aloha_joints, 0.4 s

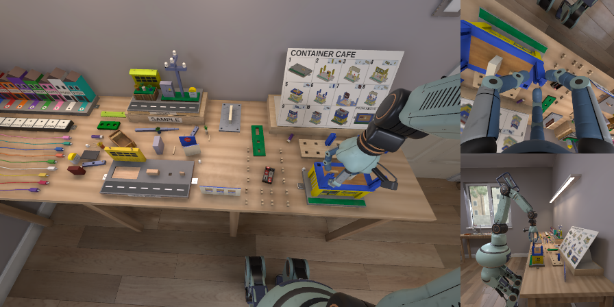R joints 17 0 129 10 43 -113, 313 -78 936, 1 7 -100, 2 100 7, 31, tips 0 -23 146, 21 11 147, -21 12 146. Torso joints 214. Base. Camera 45 213 1448, 54 2 -84, 4 -100 0
[0.289, 0.001, 2.244, 0.175, 0.744, -1.970, 0.22, 0.000, -0.023, 0.146, 0.021, 0.011, 0.147, -0.021, 0.012, 0.146, 0.214, 0.000, 0.000, 0.000]

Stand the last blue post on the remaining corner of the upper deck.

[0.299, 0.089, 2.019, 0.133, 0.880, -1.936, 0.21, 0.000, -0.023, 0.146, 0.020, 0.011, 0.147, -0.021, 0.012, 0.146, 0.214, 0.000, 0.000, 0.000]
